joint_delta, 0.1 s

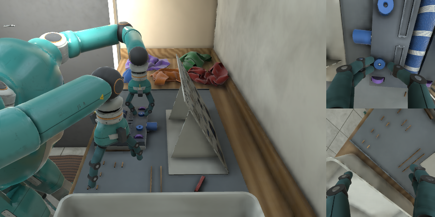R joints 97 96 -59 131 105 -90 14, 379 -281 141, 0 0 -100, 68 73 0, 126, tips 0 -74 146, 12 73 146, -12 73 147. L joints 102 66 -73 123 -88 86 -98, 417 145 62, -1 -1 -100, -100 -4 1, 29, tips 0 24 145, 12 -23 146, -12 -22 146. Torso joints 401. Base. Camera 490 -807 606, 2 87 -49, 100 -2 0

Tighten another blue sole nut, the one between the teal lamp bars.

R500500500500500500500499t500498499i500501500m500500500 L500500500500500500500501t500499500i500500500m500500500 B500500500
